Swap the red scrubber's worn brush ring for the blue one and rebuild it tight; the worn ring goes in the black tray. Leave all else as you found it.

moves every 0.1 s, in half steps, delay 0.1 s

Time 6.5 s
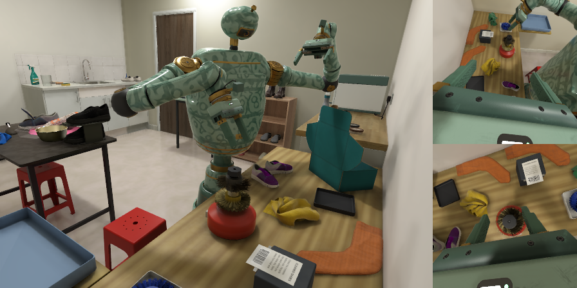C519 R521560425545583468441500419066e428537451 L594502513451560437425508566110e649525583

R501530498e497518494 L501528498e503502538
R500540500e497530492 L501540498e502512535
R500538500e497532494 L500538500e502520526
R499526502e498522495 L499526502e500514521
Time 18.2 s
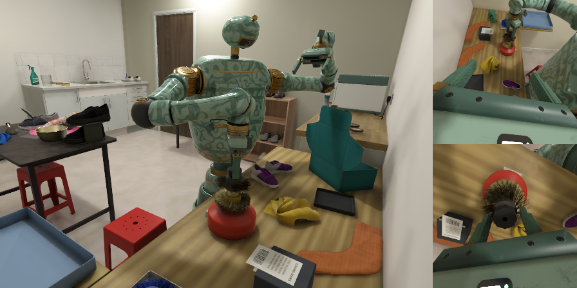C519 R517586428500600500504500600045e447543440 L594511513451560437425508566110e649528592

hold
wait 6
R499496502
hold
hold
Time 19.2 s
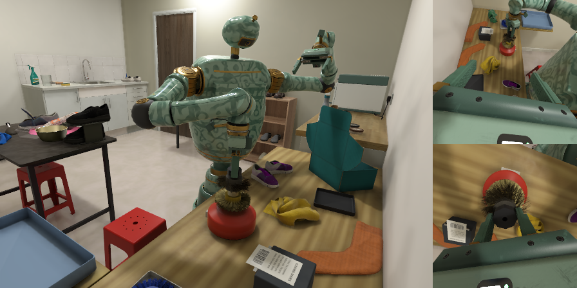C519 R517586428500600500507500600045e447544440 L594511513451560437425508566110e649528592

hold
R499496502500472500500
R499496502500438500500
R499496502500412500500
R499496502502396501500
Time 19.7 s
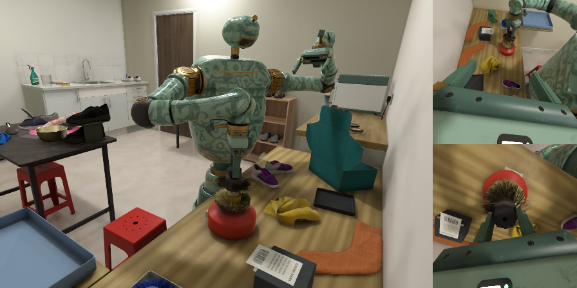C519 R517586428500600500478500598045e446541440 L594511513451560437425508566110e649528592

R499496502502386501500
R499496502502384501500
R499496502502384501500
R499496502502386501500
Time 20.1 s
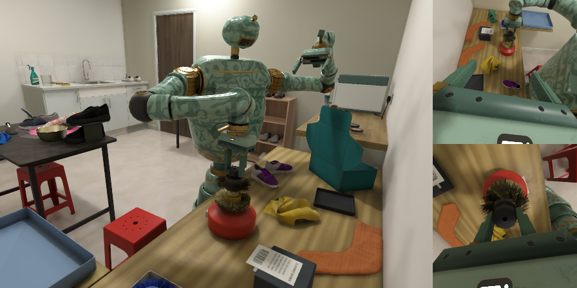C519 R517586428500600499414501550045e445536439 L594511513451560437425508566110e649528592

R499496502502386501500
R499496502502384501500
R499496502502386501500
R496496503503386504500
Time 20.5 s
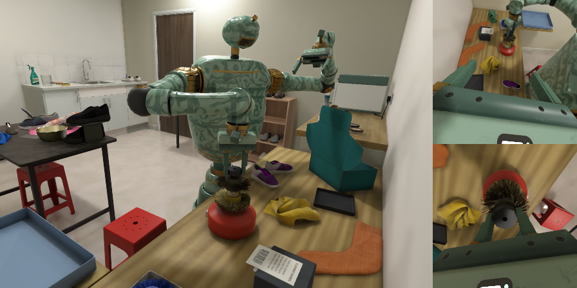C519 R517586428501600499405501470045e445531439 L594511513451560437425508566110e649528592

R496496503501386503500
R497496501501386503500
R497496501501384503500
R497496501501386503500
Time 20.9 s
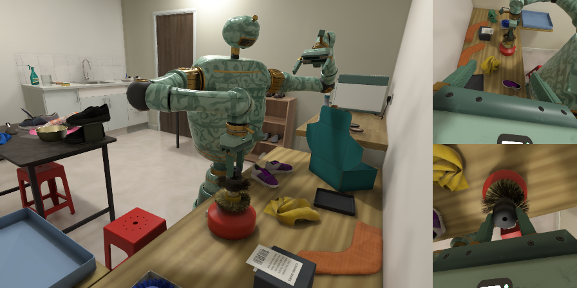C519 R518586428501600500448500414045e445528438 L594511513451560437425508566110e649528592

R497496501501388503500
R497496501501386503500
R497496501501384503500
R497496501501384503500
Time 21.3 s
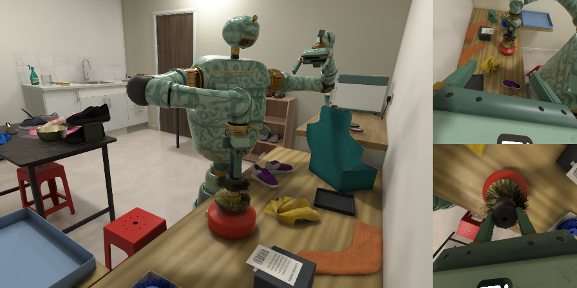C519 R518586428501600500538500408045e445524438 L594511513451560437425508566110e649528592

R497496501499386502500
R497496501499384502500
R497496501499384502500
R497496501499384502500
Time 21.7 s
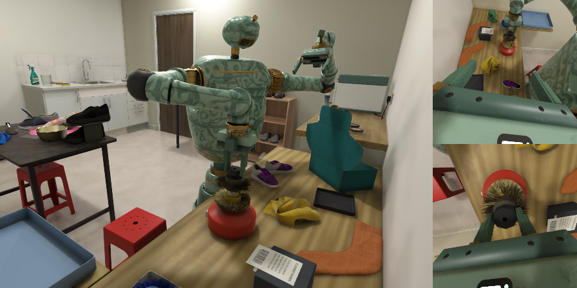C519 R517586428501600500590499456045e446521438 L594511513451560437425508566110e649528592

R497496501499386502500
R497496501499388502500
R497496501499402502500
R497496501500420500500
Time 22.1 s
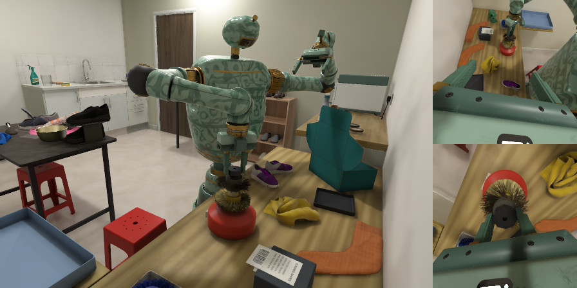C519 R517586428501600500589499545045e446517438 L594511513451560437425508566110e649528592

R497496501500450500500
R497496501499482502513
R497496501499524502500
R500498500500558500500
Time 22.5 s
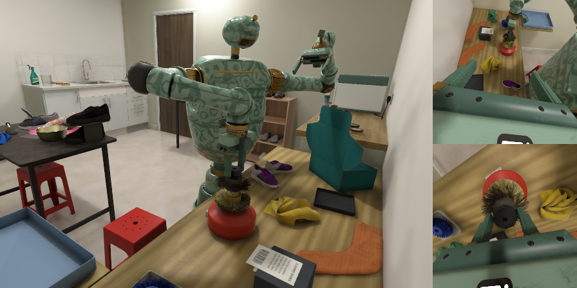C519 R517586428500600500572500569058e447516438 L594511513451560437425508566110e649528592

R500500500500588500500
R500500500500606500500
R500498500498612499500
R500498500498614499500
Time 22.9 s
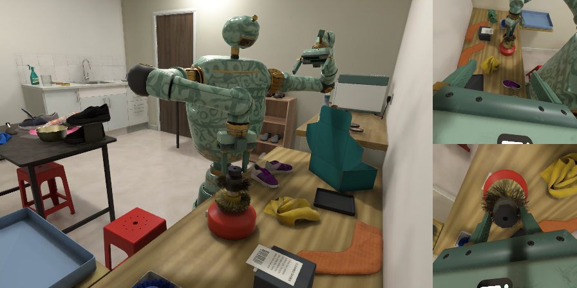C519 R517586428500600500600500509058e446519438 L594511513451560437425508566110e649528592

R499500502500614500500
R499500502500614500500
R500500500500616500500
R500500500500616500500
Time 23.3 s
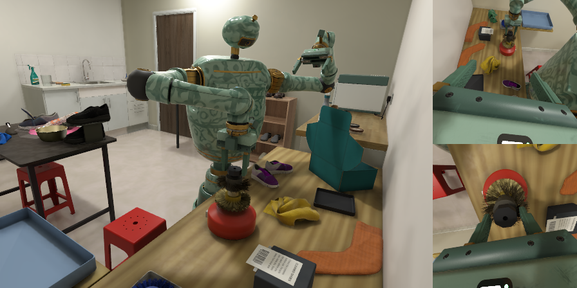C519 R517586428500600500574500432058e446523438 L594511513451560437425508566110e649528592

R499500502497614501500
R499498502497614501500
R500498500500616500500
R500498500500616500500
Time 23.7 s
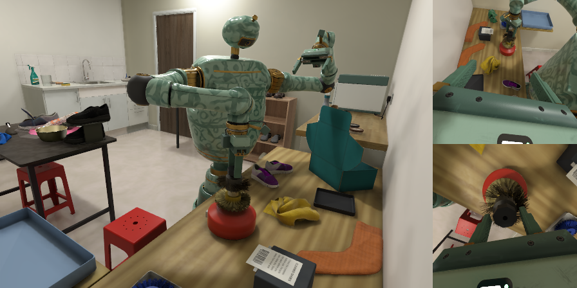C519 R517585428500600500499500400058e445526438 L594511513451560437425508566110e649528592

R500500500498614499500
R499500502498614499500
R499500502500614500500
R500500500499614502500
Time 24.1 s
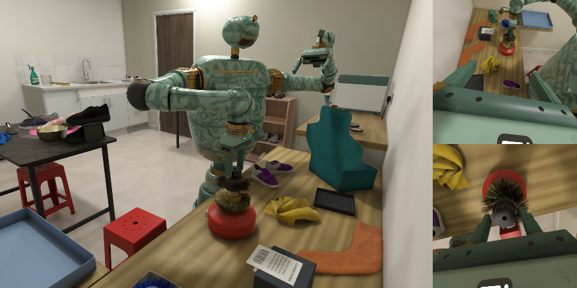C519 R517586428500600500433500426058e445529439 L594511513451560437425508566110e649528592

R500500500499614502500
R499500502500614500500
R499498502498614499500
R500498500498614499500
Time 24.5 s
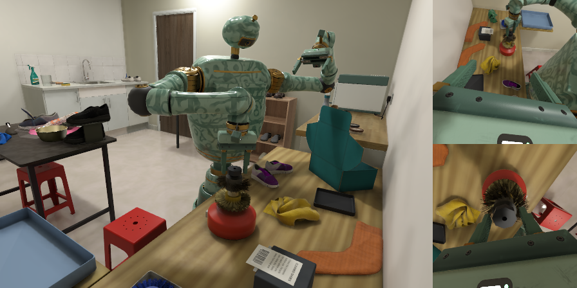C519 R517586428500600500401500511058e445535439 L594511513451560437425508566110e649528592

R502500501500612500500
R501500503500614500500
R499500502499614502500
R500500500499614502500
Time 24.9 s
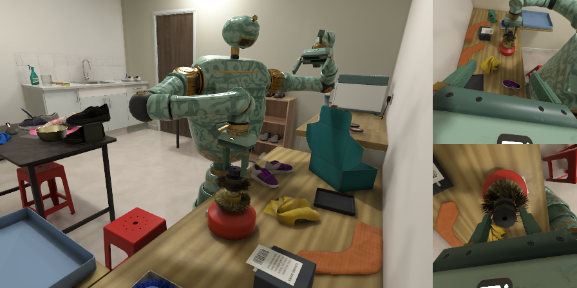C519 R517585428500600500441500580058e446539440 L594511513451560437425508566110e649528592

R500500500500596500500
R500498500500578500482e499508502
R500498500500548500500
R500498500500522500500
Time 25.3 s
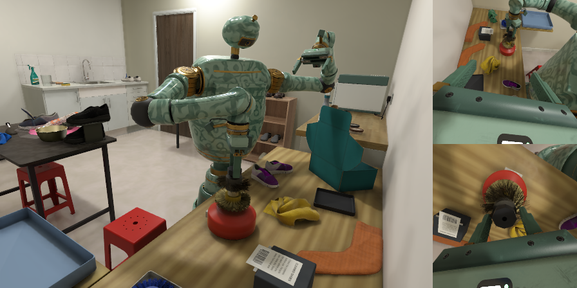C519 R517586428500600500497500600056e446542440 L594511513451560437425508566110e649528592

R499500502500506500500
hold
R499500502500500500495
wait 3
R499498502500484500500
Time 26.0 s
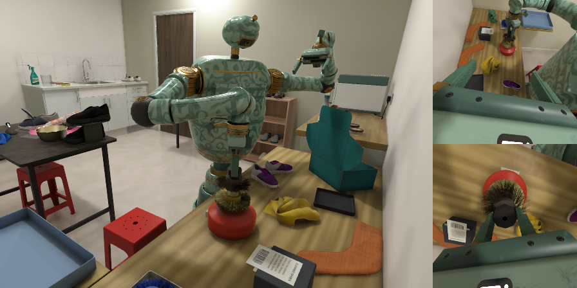C519 R517586428500600500507500600044e447542440 L594511513451560437425508566110e649528592

R499496502500456500500
R499494502500426500500
R499494502500404500500
R499494502500390500500
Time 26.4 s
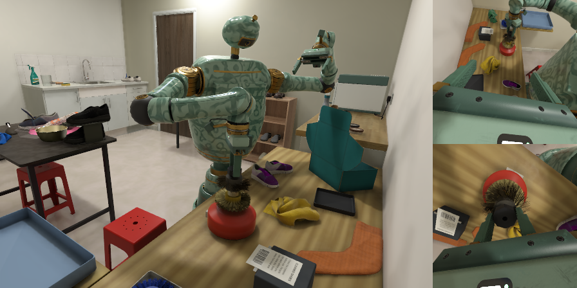C519 R517586428500600500477500597044e446540440 L594511513451560437425508566110e649528592

R499494502500386500500
R499496502500386500500
R499496502502386501500
R499496502502386501500
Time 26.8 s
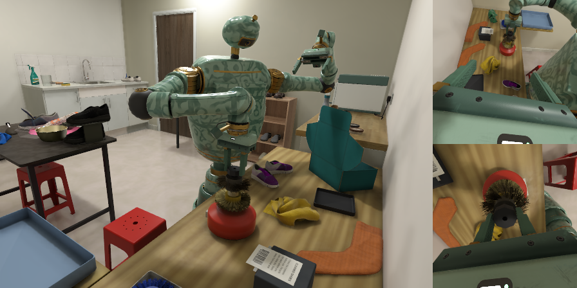C519 R517585428500600500409500542044e446534439 L594511513451560437425508566110e649528592

R499496502502384501500
R499496502502384501500
R498496504502384501500
R496498503502386501500
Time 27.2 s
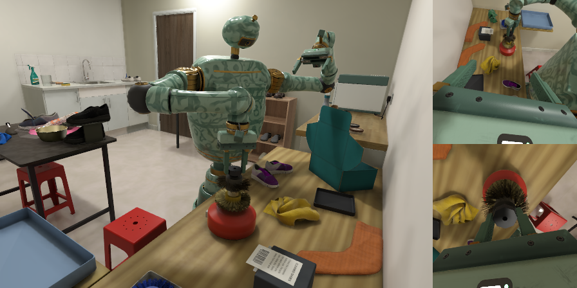C519 R517585428501600499408500461044e445530438 L594511513451560437425508566110e649528592

R496496503502386501500
R496496503502386501500
R497498501501384503500
R497498501501384503500
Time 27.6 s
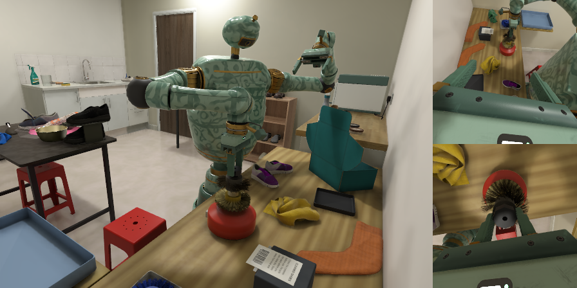C519 R518585428501600499467500406044e445526438 L594511513451560437425508566110e649528592

R497498501501386503500
R497498501501386503500
R497496501501386503500
R497496501501386503500
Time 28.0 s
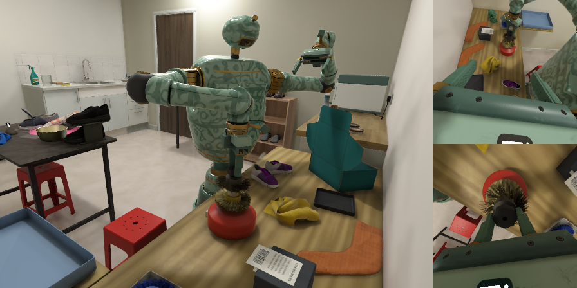C519 R518585428501600500548499412044e446522438 L594511513451560437425508566110e649528592

R497498501501386503500
R497498501501386503500
R497496501501384503500
R497496501501386503500
